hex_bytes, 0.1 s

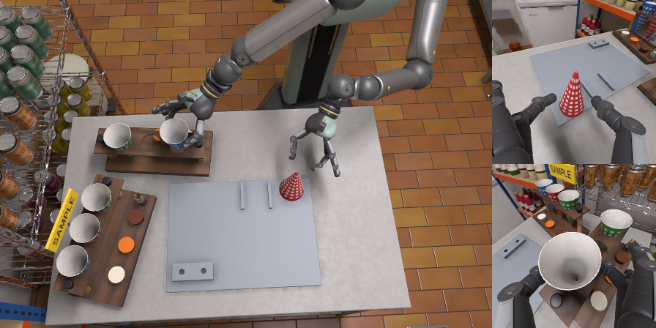R -191 1037 531, -63 59 -50, -62 0 78, 60, tips 0 -44 145, 23 86 140, 0 34 146, -23 87 141. L 179 1110 477, -41 54 -73, -87 -1 49, 54, tips 0 36 145, 23 -102 129, 0 -35 146, -23 -102 129. Base. Camera 1255, 0 92 39, 100 -1 0

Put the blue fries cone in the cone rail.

7F47FE8087997FF84CA36800800800800800800800800800800800800800800800800800800915800800800800800800800800800800800800800800800
